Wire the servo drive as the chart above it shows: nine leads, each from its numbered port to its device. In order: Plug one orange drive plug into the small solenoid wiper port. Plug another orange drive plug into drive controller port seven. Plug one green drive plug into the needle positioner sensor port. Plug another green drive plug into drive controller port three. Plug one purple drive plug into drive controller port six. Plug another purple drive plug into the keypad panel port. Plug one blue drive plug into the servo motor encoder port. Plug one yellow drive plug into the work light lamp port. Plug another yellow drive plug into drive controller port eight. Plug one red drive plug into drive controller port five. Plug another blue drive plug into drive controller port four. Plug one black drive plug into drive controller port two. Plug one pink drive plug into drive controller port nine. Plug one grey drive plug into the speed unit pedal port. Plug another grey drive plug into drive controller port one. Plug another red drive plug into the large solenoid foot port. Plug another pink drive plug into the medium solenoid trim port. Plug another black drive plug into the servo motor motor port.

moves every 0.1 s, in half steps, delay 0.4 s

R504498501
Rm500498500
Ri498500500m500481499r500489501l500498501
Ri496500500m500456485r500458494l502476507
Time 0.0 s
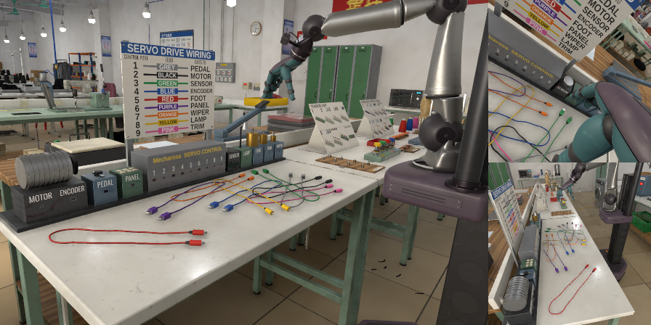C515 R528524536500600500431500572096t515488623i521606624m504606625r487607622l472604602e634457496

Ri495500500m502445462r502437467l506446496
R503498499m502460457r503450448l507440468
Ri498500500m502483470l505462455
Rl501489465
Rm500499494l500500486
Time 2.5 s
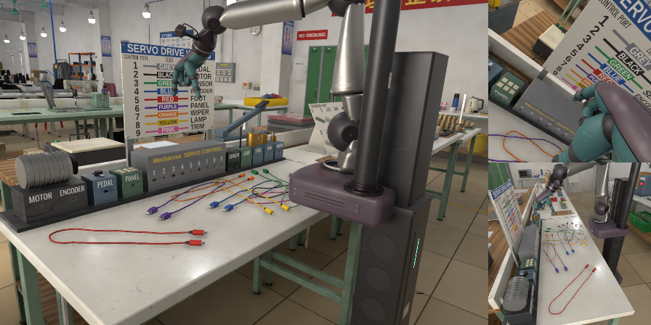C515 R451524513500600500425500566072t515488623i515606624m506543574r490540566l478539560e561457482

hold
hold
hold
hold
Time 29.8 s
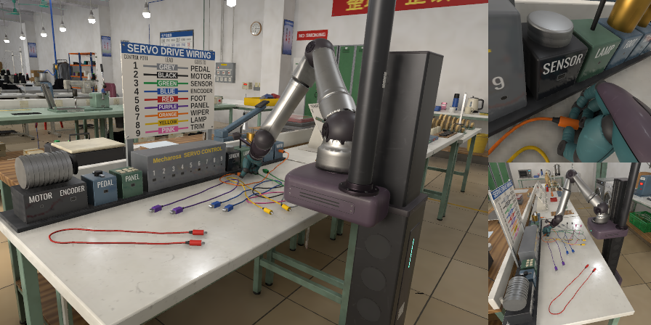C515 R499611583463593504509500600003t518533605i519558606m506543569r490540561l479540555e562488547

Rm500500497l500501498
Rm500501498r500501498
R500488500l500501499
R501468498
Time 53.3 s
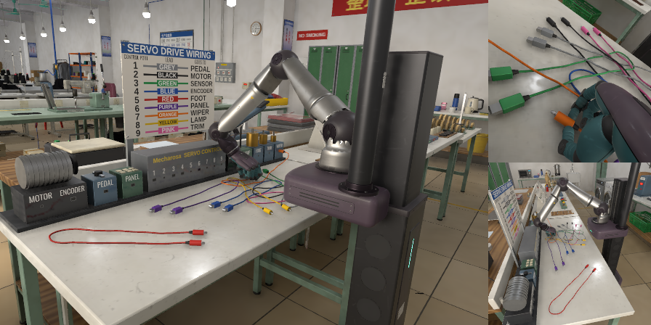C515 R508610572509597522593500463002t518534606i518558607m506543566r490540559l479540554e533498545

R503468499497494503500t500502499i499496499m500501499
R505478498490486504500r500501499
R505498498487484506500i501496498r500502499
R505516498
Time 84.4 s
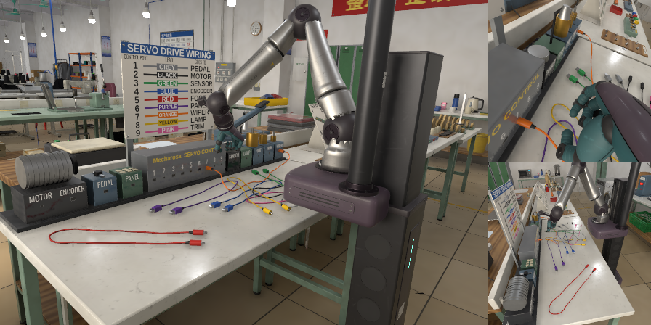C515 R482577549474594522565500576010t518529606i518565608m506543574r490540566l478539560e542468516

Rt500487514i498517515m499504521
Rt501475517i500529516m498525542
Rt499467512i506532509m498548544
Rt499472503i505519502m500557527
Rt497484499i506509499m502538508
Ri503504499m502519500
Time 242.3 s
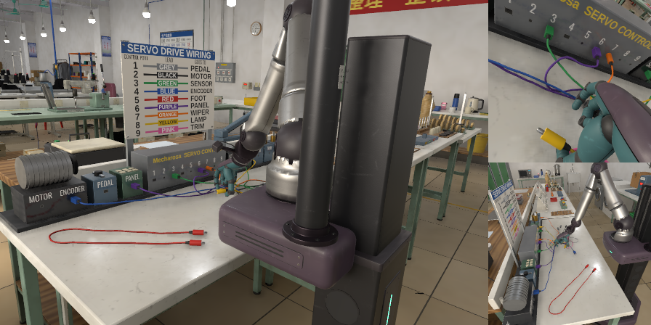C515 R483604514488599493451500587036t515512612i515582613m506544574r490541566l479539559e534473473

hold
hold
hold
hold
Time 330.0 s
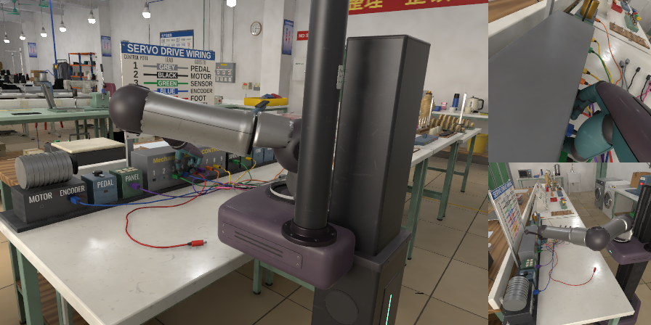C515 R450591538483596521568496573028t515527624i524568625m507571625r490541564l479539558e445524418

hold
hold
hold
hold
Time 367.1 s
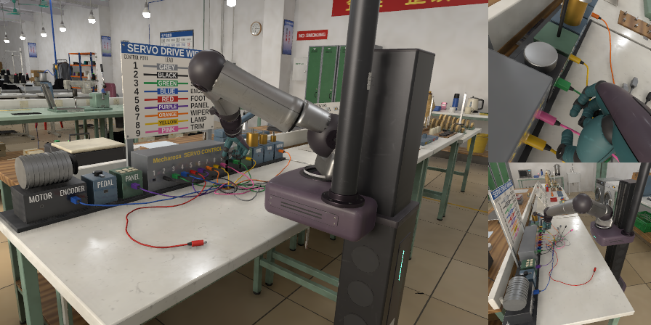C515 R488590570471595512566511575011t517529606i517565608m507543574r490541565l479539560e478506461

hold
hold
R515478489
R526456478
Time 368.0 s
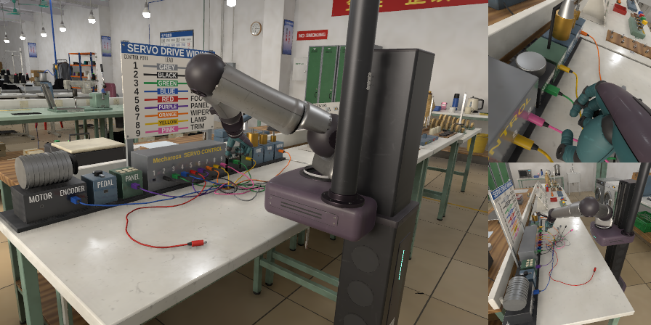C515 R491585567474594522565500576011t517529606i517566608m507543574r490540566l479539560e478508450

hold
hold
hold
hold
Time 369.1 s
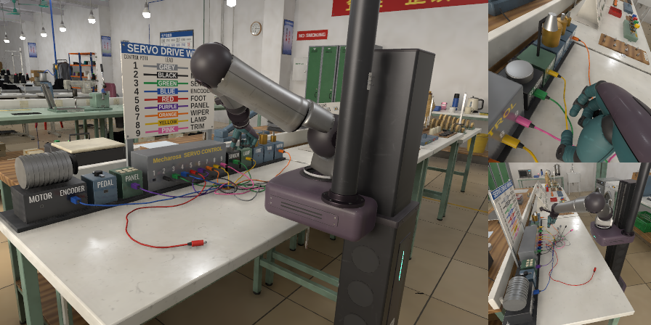C515 R496578563474594522565500576014t517527609i517568612m506543577r490540566l479539560e481504445

Rm500511499
hold
hold
R517504505500514500500t500512502i500486501m500488500
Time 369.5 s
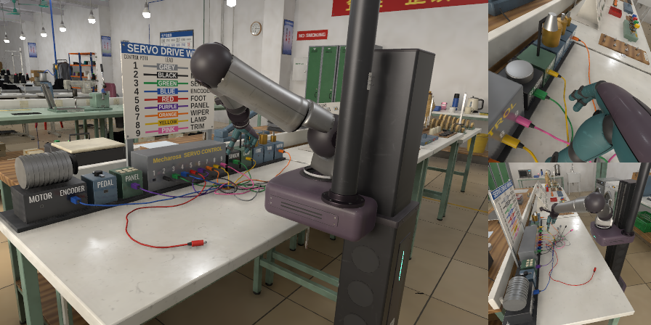C515 R496578563474594522565500576092t517492624i523603625m506595627r490540566l479539560e481504445

R533510509498532499500
R552516516497550497500t500514501i500488500m500489500
R565518520495564496500t500510500i500490500m500489500
R575518523495572496500t500509500i500489500m500489500
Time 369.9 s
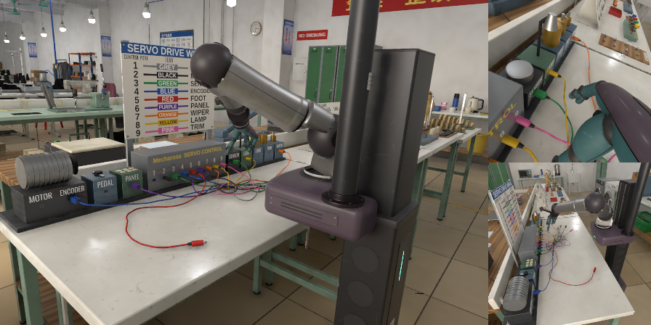C515 R496578563475594523567500575096t515490624i523601625m506603626r490540566l479539560e481504445

R581518524494578498500t500510500i500489500m500488500
R582518526494580498500t500510500i500489500m500488500e472576590
R584518527492580499500t500509500i500488500m500488500e481566607
R584518527492580499500t500509500i500489500m500487500
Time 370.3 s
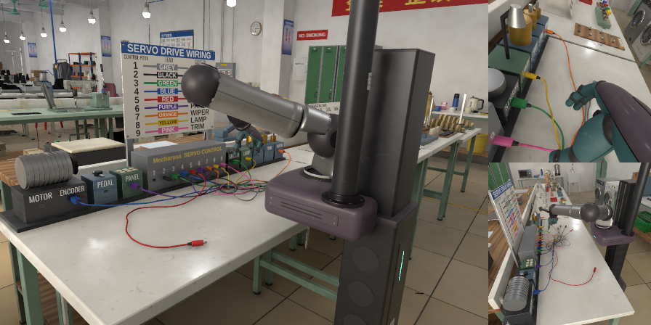C515 R504580566483595527584500554068t515505625i523586626m506589626r490540566l479539560e476515448

R584518527492580499500t500509500i500494500m500494500
R584518527493580501500t500500499m500498499
R584520527493580501500t500510498i500494499m500493498r500500499l500501499
R584520527492578503500t500505500i500499500m500498500r500500501l500501500e533526638
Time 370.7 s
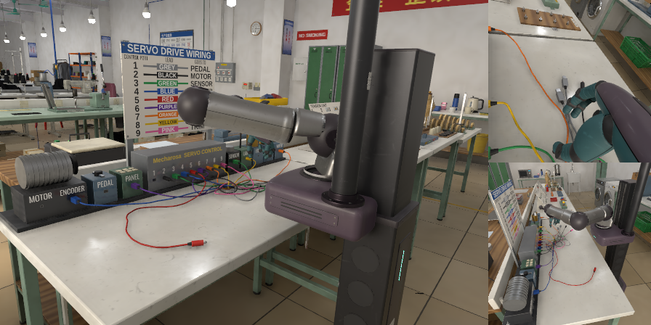C515 R519584571498596528600500506038t515518625i523569626m506571626r490540566l479539560e470530467

R582524526492576503500t500510499i500496499m500497499r500500499l500500499e543524636
R578532525494572504500t500500501i500503500m500502500r500500501l500500501
R572540525496566505500m500501500
R561542520497558503500
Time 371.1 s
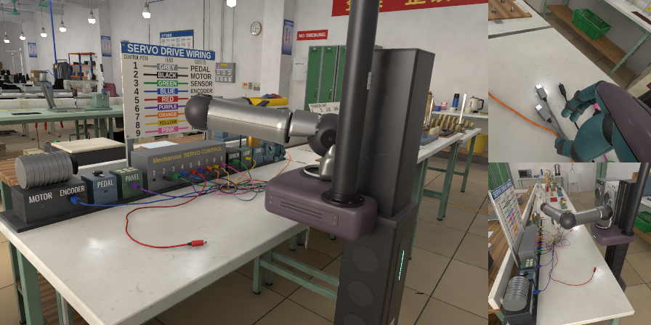C515 R531587574508597523594500466025t515525624i523564625m506565625r490540565l479539559e471534483

R550540516497546503500t500499500m500501501
R533526509497530501500
hold
R506504500
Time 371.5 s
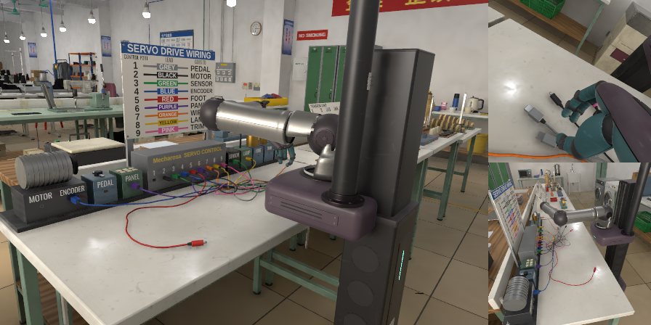C515 R545593579515598515570500429025t515527625i523567625m506566625r490540566l479539560e481538508

hold
hold
hold
R513512510503500499500
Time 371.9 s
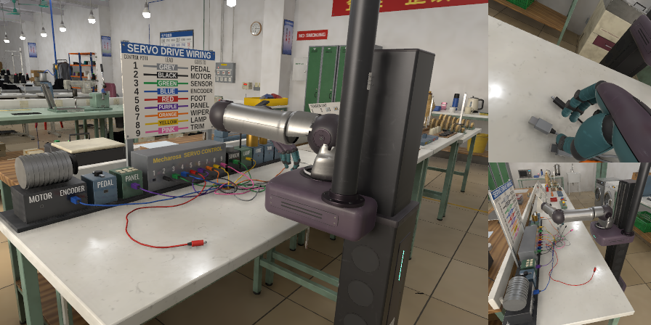C515 R549596580516598511560499420026t515527625i523567625m506567626r490540566l479539560e485540515

R524524520503500497500
R529534525503500497500
R526538521503498497500e513530520
R519536512e511528515
R511530504e504522506
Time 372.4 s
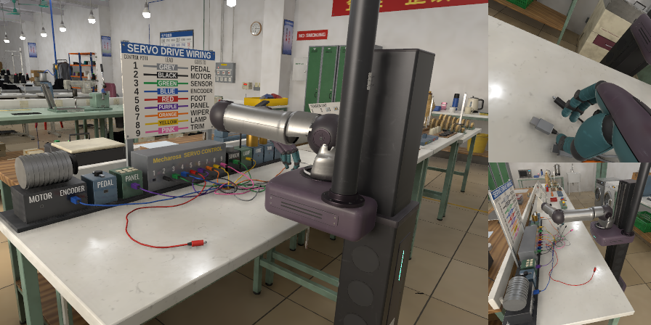C515 R550598581517598512560500420026t515527625i523567625m506567626r490540566l479539560e486541516

R506520502e503512503
Re501506503
hold
Rt500506500i500495500m500495500
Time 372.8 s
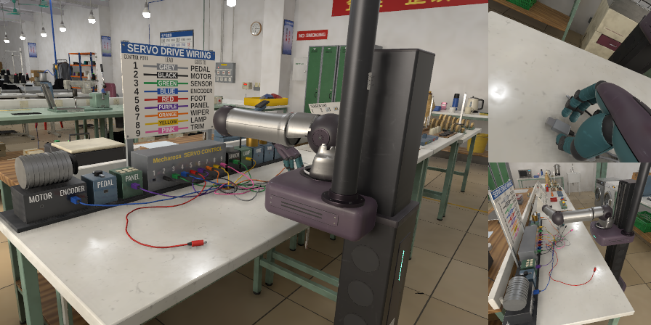C515 R554604584518598513561500420026t515527625i523567625m506567626r490540566l479539560e488544518

Ri500490500
Rt500506500i500495500
Rt500505500i500495500m500495500
Rt500500499i500499500
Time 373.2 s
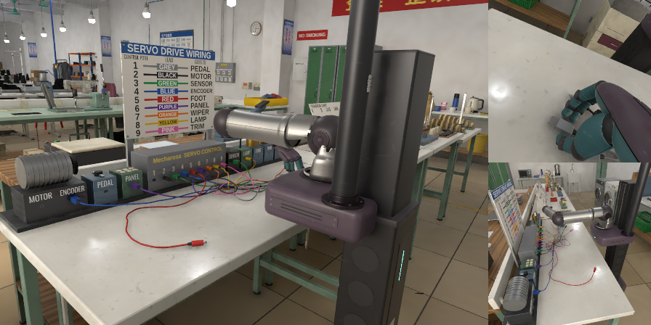C515 R554605584518597514561500421025t515527625i523567625m506567625r490540566l479539560e488545519

Rm500496500
Rt501516495i499493497m500495498r500500498l500500499
Rt503529489i498487495m499491495r500500497l500500497
Rt504536484i497484493m499487493l501500497
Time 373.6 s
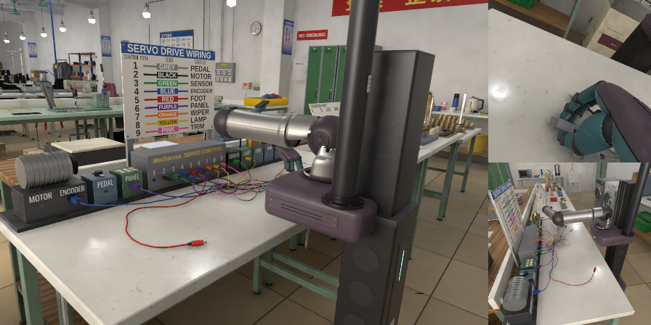C515 R554605584518597513561500421014t515532625i524560626m506561625r490540566l479539560e488545519

Rt504532485r500500497
Rt504530486r500500497l501501498
Rt504529487m499487494l500500498
Rt504527488i498485494m499488494r500500497l500500498
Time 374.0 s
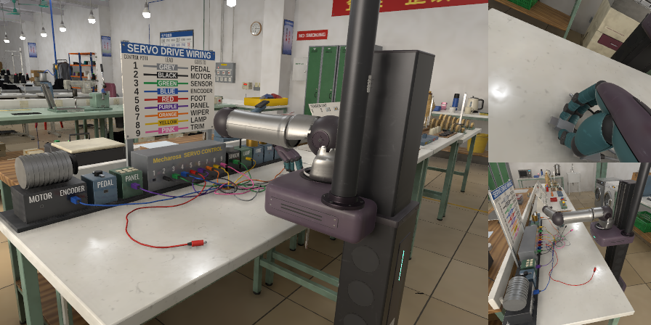C515 R554605585518597514561500421010t515535624i524559625m506560624r490540564l479539557e488545519

Rt504526489l500500498
Rt503525490i498486495m500489495r500500497l500501498
Rt503524490i497487495m500490495l500501498
Rt503523491m500490496r499501498l500501498
R501488498m500491496l500501498
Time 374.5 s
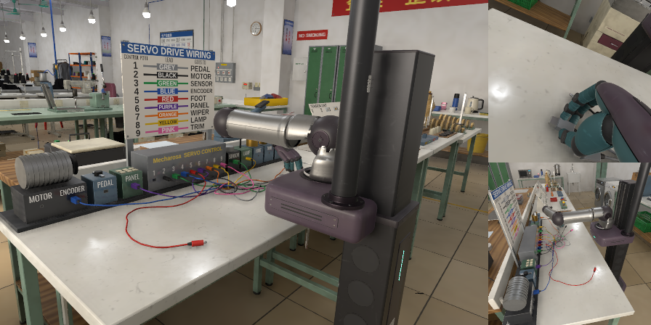C515 R554605585518597514561500421010t515535624i524559625m505560624r491540559l479540554e488545519

R499466497
R488438487500496500500t502519493i499489496m500492496r500501499
R469416470500488500500t502515495i499491497m500494497
R442416447500478500500r500502499e447454416
R413434422500466500500t502516495e429464375
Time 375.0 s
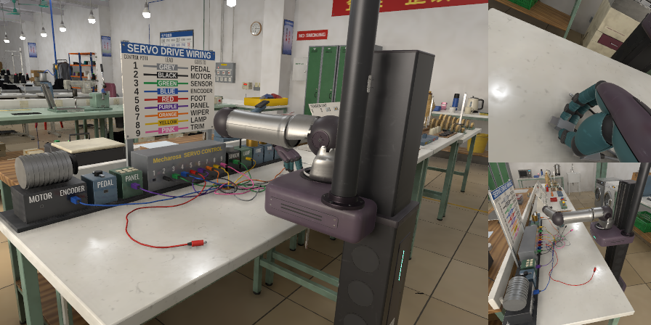C515 R554605585518597514561500421010t515535624i523560625m506560625r490541557l478541552e488544519

R392458403500460500500t502518494i499490497m500492497e424478345
R382478392498456499500t503522492i499488496m500491496e431484324
R379492389498454499500t503524491i498487495m499490496e445492319
R377498388497452501500t503524490i497486495m499489495e462496315
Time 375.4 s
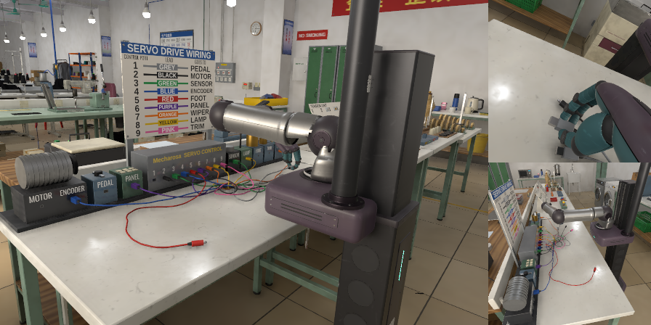C515 R548592579516597515567500426011t515534624i523560625m506560624r490542556l478542551e481537507

R376500390497452501500t503523491i497487495
R376500390497452501500m499490496
R378500391498452499500e511496328
R378500391500452500500e525498331
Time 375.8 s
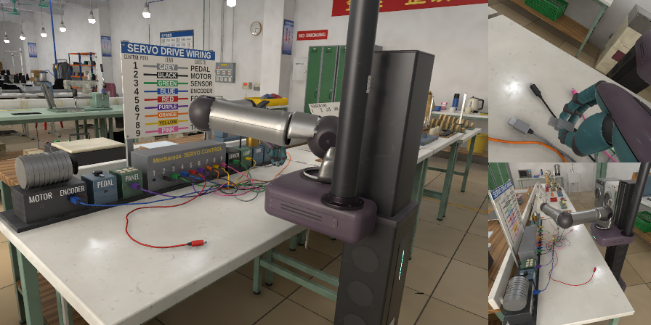C515 R528589562512597519583500445011t515535624i524560626m506560625r490543556l478542551e471535477

R378500391499454502500e535500344
R378498391497454501500t503522492e543498354
R378498391497454501500e549498371
R378500391498452499500t502515495i499491497m500494497e553500383
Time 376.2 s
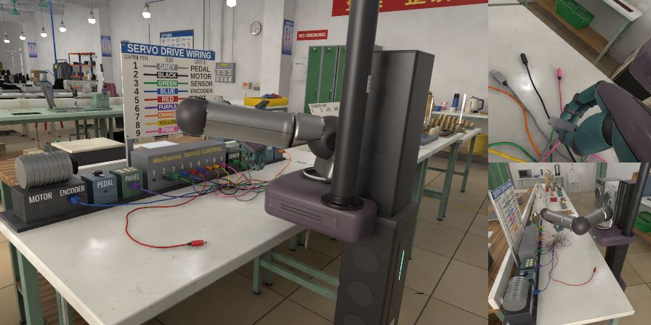C515 R507589544507598521595500470011t515535624i523560626m505560625r490543556l478542551e471534448

R376500390497452501500e554502397
R376500390497452501500t502515495
R376500390497452501500
R378498391497452501500
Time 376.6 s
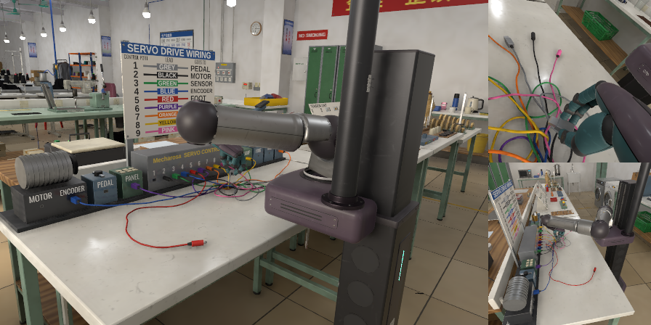C515 R486589526501598521600500496011t515534624i523560625m505560625r490543556l478542551e479534425

R378498391498452499500e540502447
R378498391500452500500e534504458
R376500390500452500500e526510467
R376498390497452501500e520506476
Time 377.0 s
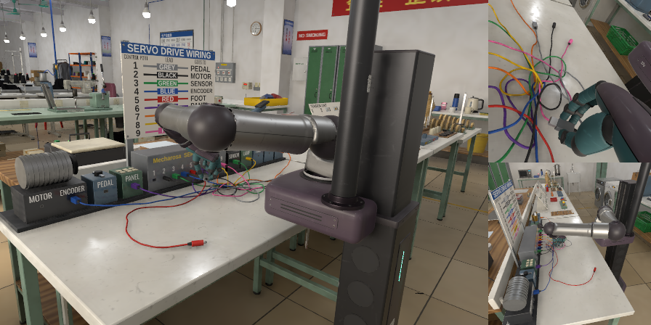C515 R465589508495598520597500524011t514534624i524560626m506561625r490543556l478542551e488534412

R379500393497454501500
R385504400497456501500
R399510412499460502500
R418514426499466502500t505515495m500491497
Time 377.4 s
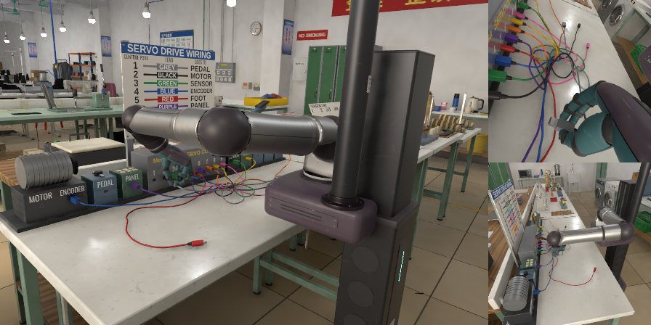C515 R444589490491598518587499549011t514534624i524559625m506561625r490543556l478542551e492535405

R442514447499476502500
R467508470e494512504
hold
hold
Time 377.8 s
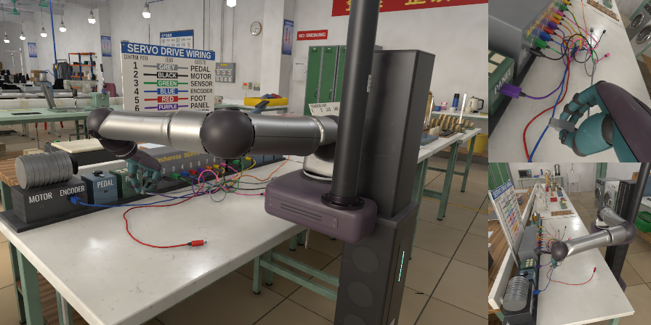C515 R427589475488598515574499567011t513534624i524559625m506562625r490543556l478542551e493536405

hold
hold
hold
hold
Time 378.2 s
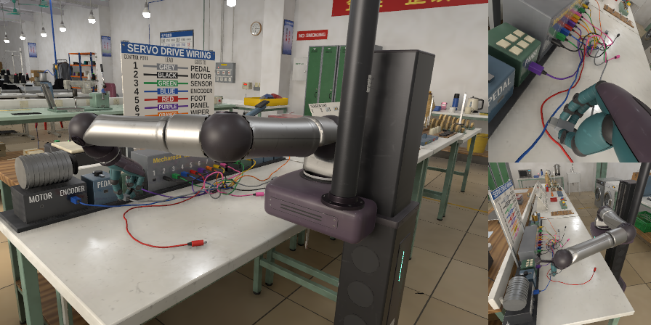C515 R419591468486598513567500574011t515534624i524559626m506561625r490543556l478542551e492537405

R504498501t503514496m500493497
hold
hold
hold
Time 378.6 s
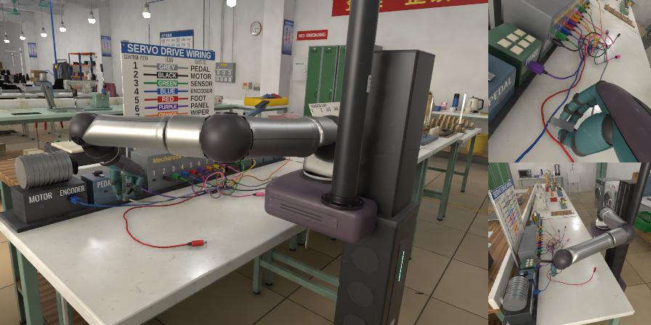C515 R419591468486598513567500574011t515534624i524559626m506561625r490543556l478542551e492537405

hold
hold
Ri499492497m499494497
Rt502514496
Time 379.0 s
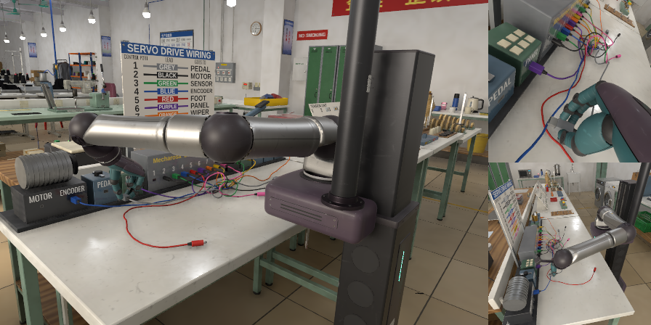C515 R419591468485598513567500574011t515534625i524559625m507560625r490543556l478542551e492537405

hold
hold
hold
R480504522
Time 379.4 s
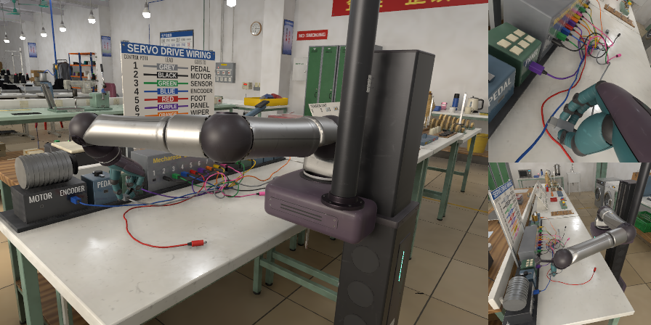C515 R419591468485598513567500574011t515533625i524559625m506560625r490543556l478542551e492537405

R457508543502502501500
R439514562504502501500t503515495
R434514564506502502500
R444510553
